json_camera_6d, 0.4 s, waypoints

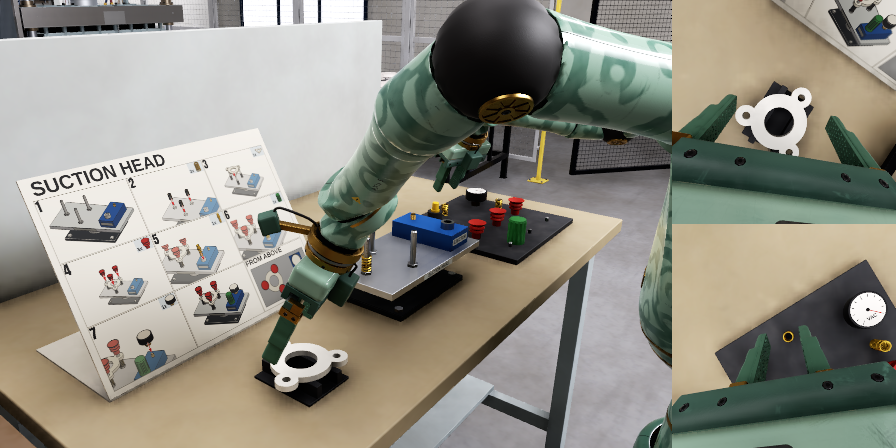R 248 -90 1368, -24 71 67, 85 -18 49, 36. L -58 138 800, -40 80 44, 33 -33 89, 110. Base. Camera 482, 0 -94 -35
{"right": {"position": [0.248, -0.090, 1.368], "rotation": [-0.469, -0.684, 0.559, 0.851, -0.181, 0.492], "gripper": 0.036}, "left": {"position": [-0.058, 0.138, 0.800], "rotation": [-0.857, -0.497, 0.133, 0.327, -0.327, 0.887], "gripper": 0.110}, "base": [0.000, 0.000, 0.000]}

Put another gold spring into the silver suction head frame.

{"right": {"position": [0.248, -0.043, 1.388], "rotation": [-0.468, -0.684, 0.559, 0.851, -0.179, 0.494], "gripper": 0.036}, "left": {"position": [-0.057, 0.138, 0.800], "rotation": [-0.857, -0.497, 0.133, 0.327, -0.327, 0.887], "gripper": 0.110}, "base": [0.000, 0.000, 0.000]}
